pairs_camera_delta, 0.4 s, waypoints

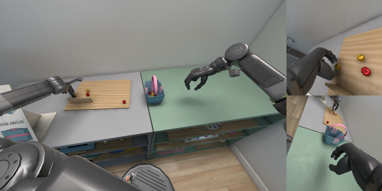R 279 -45 541, 2 69 73, -94 -24 25, 22, tips 15 28 125, 24 65 125, 6 65 125, -10 40 66, -21 39 60. L -497 -12 673, -10 58 81, 63 66 -40, 30, tips 15 -25 124, 24 -69 126, 7 -70 125, -10 -40 66, -22 -39 59. Base. Head 22 44. Camera 508, -2 -69 -73

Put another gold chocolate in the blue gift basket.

R: position x=+0 y=+0 z=+0 rotation rx=-0.1 ry=+0.0 rz=+0.3 grip=-1 thumb thumb_x=+0 thumb_y=+0 thumb_z=+0 index index_x=+0 index_y=-1 index_z=+0 middle middle_x=+0 middle_y=+0 middle_z=+0 ring ring_x=+0 ring_y=+0 ring_z=+0 little little_x=-1 little_y=+0 little_z=-1 | L: position x=+1 y=+6 z=+6 rotation rx=+0.0 ry=+0.0 rz=+0.0 grip=-15 thumb thumb_x=+0 thumb_y=-8 thumb_z=+0 index index_x=+0 index_y=+10 index_z=+0 middle middle_x=+0 middle_y=+7 middle_z=+0 ring ring_x=+0 ring_y=+0 ring_z=+0 little little_x=+1 little_y=+0 little_z=-1 | base forward=+0 left=+0 turn_left=+0.0
